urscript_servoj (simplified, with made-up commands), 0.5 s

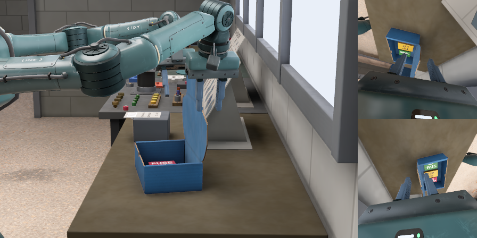R joints 93 26 -73 58 -86 101 -55, 590 -173 1023, -1 22 -97, -100 3 1, 34. L joints 89 33 -76 62 -71 87 -62, 589 156 992, 0 -50 -87, 100 -3 1, 55. Torso joints 339. Base. Camera 253 -1442 1305, 20 95 -23, 98 -21 0
right: servoj([1.6309, 0.4614, -1.2671, 1.0138, -1.5041, 1.7629, -0.9532])
right: rq_move(176)
left: servoj([1.5590, 0.5735, -1.3332, 1.0775, -1.2306, 1.5144, -1.0744])
left: rq_move(129)
set_torso([0.339])
set_base([0.000, 0.000, 0.0000])

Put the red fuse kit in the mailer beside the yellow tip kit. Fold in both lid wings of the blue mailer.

right: servoj([1.6308, 0.4610, -1.2672, 1.0126, -1.5040, 1.7632, -0.9538])
left: servoj([1.5464, 0.5645, -1.3178, 1.0234, -1.2117, 1.5115, -1.1091])
left: rq_move(146)
set_base([0.000, 0.000, -0.0003])
